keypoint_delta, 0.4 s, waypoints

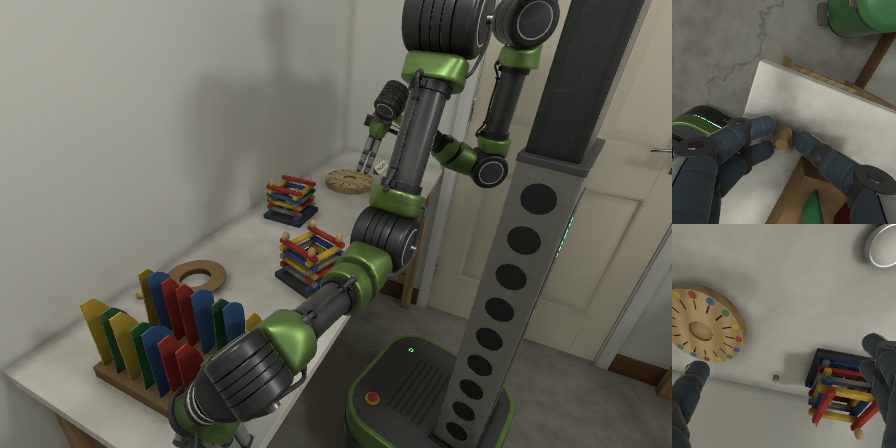R 119 408 1143, -24 95 19, -19 14 -97, 125, tips 0 -72 145, 12 71 146, -12 70 146. L -144 579 308, 1 100 7, -98 0 17, 15, tips 0 16 146, 12 -16 147, -12 -15 147. Base. Camera 1381, 3 50 87, 100 -5 0

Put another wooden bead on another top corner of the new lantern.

R500500500t500500500i500500500m500500500 L500501500515501498486501503t500496500i500507500m500505500 B500500500
